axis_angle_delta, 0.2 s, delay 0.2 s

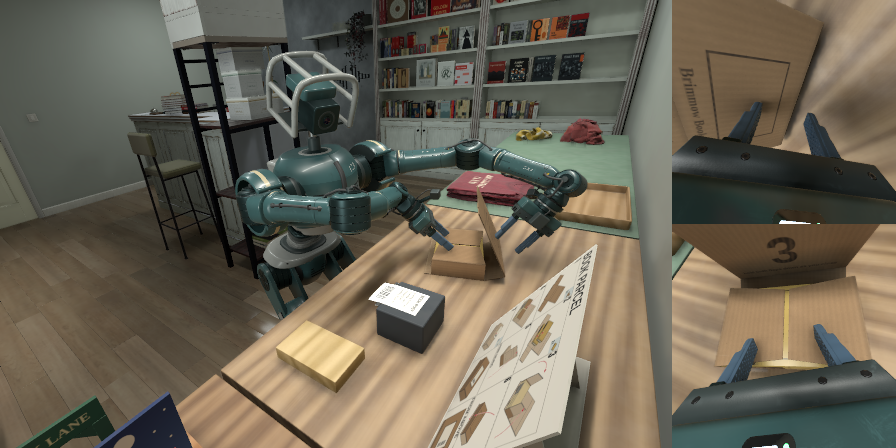R 355 213 64, 55 47 -69, 65 -76 0, 80. L 502 298 71, -45 -38 -81, 70 41 -58, 59. Base. Camera 841 -585 546, -71 56 -42, 65 76 -8

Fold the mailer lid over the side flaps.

right position: 0.1 -0.2 -1.2; rotation: -0.90 0.42 -0.09 1.8
left position: -0.9 -0.6 -0.4; rotation: -0.10 0.93 -0.34 4.5; gripper: 11.0
base: 0.0 0.0 0.0
